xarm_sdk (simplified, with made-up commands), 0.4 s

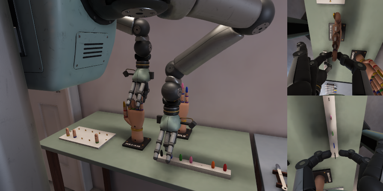R 361 -199 66, -8 0 -100, -100 1 8, 17, tips 0 -18 129, 23 102 129, 0 16 131, -23 102 129. L 455 -36 225, -9 3 -100, 100 -4 -9, 5, tips 0 11 142, 23 -84 143, 0 -12 145, -23 -78 145. Base. Camera -251 -394 473, 86 43 -27, 43 -90 -5
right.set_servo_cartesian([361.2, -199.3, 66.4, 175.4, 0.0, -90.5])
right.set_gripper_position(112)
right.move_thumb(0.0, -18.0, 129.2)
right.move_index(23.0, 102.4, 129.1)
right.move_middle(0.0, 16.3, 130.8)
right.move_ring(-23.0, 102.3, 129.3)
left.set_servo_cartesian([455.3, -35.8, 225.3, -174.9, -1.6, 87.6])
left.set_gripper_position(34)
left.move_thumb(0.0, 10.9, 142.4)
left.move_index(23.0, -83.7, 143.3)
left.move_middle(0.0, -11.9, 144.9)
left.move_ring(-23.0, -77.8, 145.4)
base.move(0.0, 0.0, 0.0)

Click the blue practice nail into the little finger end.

right.set_servo_cartesian([362.3, -199.3, 66.6, 175.4, -0.1, -90.5])
right.set_gripper_position(114)
right.move_thumb(0.0, -18.0, 129.5)
right.move_index(23.0, 102.5, 129.0)
right.move_middle(0.0, 16.8, 130.7)
right.move_ring(-23.0, 102.6, 128.9)
left.set_servo_cartesian([455.4, -33.3, 228.2, -174.7, -1.8, 87.6])
left.set_gripper_position(0)
left.move_thumb(0.0, -21.3, 122.0)
left.move_index(23.0, -88.6, 139.6)
left.move_middle(0.0, 35.7, 107.9)
left.move_ring(-23.0, -78.5, 144.8)
